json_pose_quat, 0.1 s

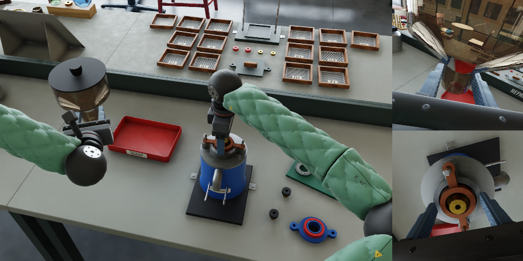R 814 -144 208, 0 0 -100, -100 -6 0, 74. L 669 180 371, 86 48 -16, 49 -87 0, 47. Base. Camera 103 -318 1016, 65 24 -72, 31 -95 -4
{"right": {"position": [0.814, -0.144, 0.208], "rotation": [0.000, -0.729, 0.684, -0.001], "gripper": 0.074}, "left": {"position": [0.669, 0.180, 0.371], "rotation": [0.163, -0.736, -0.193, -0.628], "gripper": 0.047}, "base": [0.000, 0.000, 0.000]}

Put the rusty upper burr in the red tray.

{"right": {"position": [0.814, -0.145, 0.208], "gripper": 0.034}, "left": {"position": [0.668, 0.180, 0.371], "gripper": 0.037}}
